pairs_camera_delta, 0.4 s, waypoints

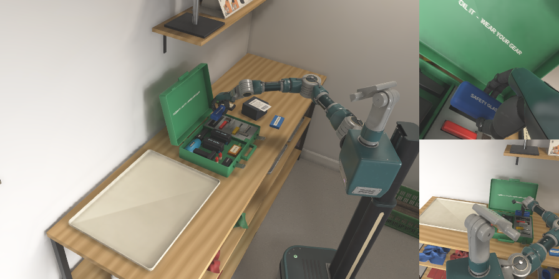R 53 -153 2029, -17 73 66, -85 -45 28, 40, tips 15 20 124, 24 75 125, 7 76 125, -10 42 56, -22 41 51. Base. Camera 1284, 7 -78 -62

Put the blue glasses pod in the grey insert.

position x=-10 y=-9 z=+25 rotation rx=+1.2 ry=-2.2 rz=+0.4 grip=-15 thumb thumb_x=+2 thumb_y=+27 thumb_z=-7 index index_x=-2 index_y=-15 index_z=-3 middle middle_x=-1 middle_y=-13 middle_z=-4 ring ring_x=+0 ring_y=+0 ring_z=+0 little little_x=+0 little_y=+0 little_z=+0
